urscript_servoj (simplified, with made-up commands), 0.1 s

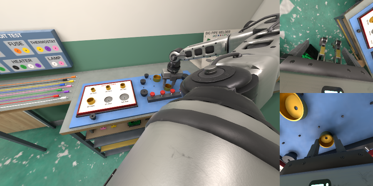R joints 60 113 -89 107 -86 62 -135, 217 -553 800, 0 0 -100, -78 -62 0, 46. L joints 115 40 -86 111 116 -102 74, 361 136 1057, 0 0 -100, 0 -100 0, 110. Torso joints 341. Base. Head -53 46. Camera 88 -65 1215, 42 -56 -72, -80 -60 0
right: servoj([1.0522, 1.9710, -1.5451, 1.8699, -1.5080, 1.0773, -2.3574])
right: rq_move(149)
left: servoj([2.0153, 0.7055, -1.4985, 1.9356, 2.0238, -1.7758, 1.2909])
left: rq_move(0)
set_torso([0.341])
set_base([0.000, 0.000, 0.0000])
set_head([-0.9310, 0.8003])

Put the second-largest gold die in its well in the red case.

right: servoj([1.0863, 1.9885, -1.5330, 1.8817, -1.5060, 1.1226, -2.3696])
right: rq_move(173)
left: servoj([2.0176, 0.7056, -1.4970, 1.9341, 2.0261, -1.7780, 1.2905])
set_torso([0.339])
set_base([0.000, 0.000, -0.0002])
set_head([-0.9293, 0.8002])
